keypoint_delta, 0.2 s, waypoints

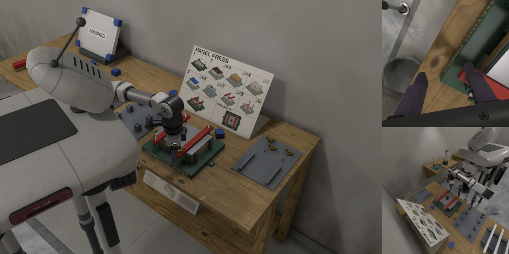R -67 919 929, 0 100 0, -10 0 99, 53. Base. Camera 1029, 0 65 76, 100 1 0

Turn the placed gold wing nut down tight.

R507501524497500495503500505 B500500500
